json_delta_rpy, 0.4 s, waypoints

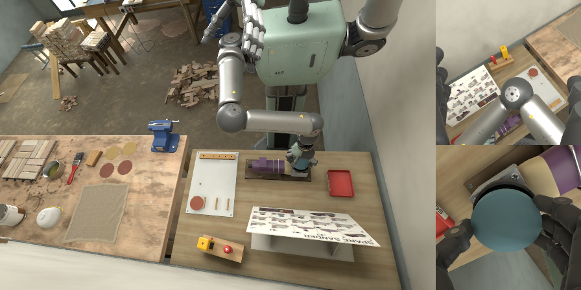R 379 48 118, 0 0 -100, -46 -89 0, 67, tips 0 -45 145, 23 33 146, 0 40 146, -23 33 146. L 388 -187 774, 69 -39 -61, -58 -80 -15, 126, tips 0 76 145, 23 -74 147, 0 -74 147, -23 -74 147. Base. Camera 824 -91 1087, -46 -24 -85, -12 97 -21

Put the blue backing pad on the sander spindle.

{"right": {"position": {"x": -0.2, "y": 2.0, "z": 0.0}, "rotation": {"roll": -0.1, "pitch": -0.5, "yaw": -51.5}, "grip": 0.42, "thumb": {"thumb_x": 0.0, "thumb_y": 16.8, "thumb_z": -1.7}, "index": {"index_x": 0.0, "index_y": -10.3, "index_z": -1.8}, "middle": {"middle_x": 0.0, "middle_y": -9.6, "middle_z": -1.0}, "ring": {"ring_x": 0.0, "ring_y": -10.3, "ring_z": -1.9}}, "left": {"position": {"x": 0.0, "y": 0.3, "z": 0.2}}}
